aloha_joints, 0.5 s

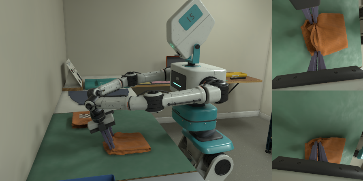R joints 84 6 -92 46 -77 96 -47, 516 -62 842, -33 7 -94, -94 4 33, 5. L joints 85 4 -94 38 103 -98 -59, 529 80 842, -34 -4 -94, -94 7 34, 4. Torso joints 327. Base. Camera 654 1150 1416, -22 -94 -25, -97 23 1
[1.477, 0.063, -1.641, 0.655, 1.804, -1.717, -1.037, 0.03, 1.467, 0.113, -1.607, 0.806, -1.344, 1.678, -0.824, 0.04, 0.327, 0.000, 0.000, 0.000]

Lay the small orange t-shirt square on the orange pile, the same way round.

[1.465, 0.030, -1.647, 0.592, 1.793, -1.720, -1.068, 0.04, 1.455, 0.092, -1.613, 0.759, -1.349, 1.673, -0.851, 0.00, 0.327, 0.000, 0.000, 0.000]
